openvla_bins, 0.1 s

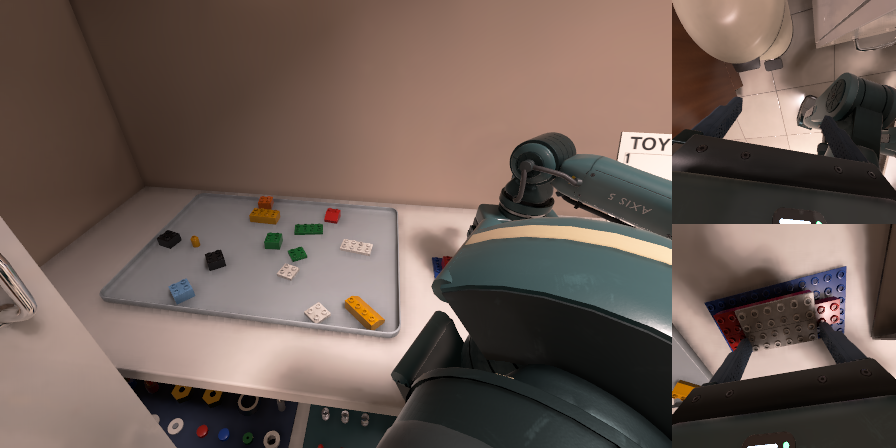R 282 82 544, 1 82 58, 99 8 -13, 95. L -262 690 204, -8 86 50, 53 -38 75, 110. Base. Head -50 36. Camera 1208, 0 -81 -58

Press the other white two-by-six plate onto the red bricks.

128 123 124 128 128 128 219 128 128 128 128 128 128 255 128 128 128 128 128
